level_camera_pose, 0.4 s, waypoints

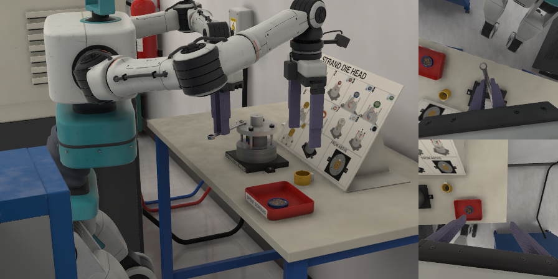R 199 483 1449, 0 100 0, 20 0 -98, 128. L 23 587 1795, 3 100 -3, -74 4 67, 15. Base. Camera 706, -1 32 95, 100 2 0
R550621612500600500520500402128 L506647699503600497426504567015 B500500500

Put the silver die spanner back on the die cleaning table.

R549620613500600500520500402128 L507647698500600500416500555000
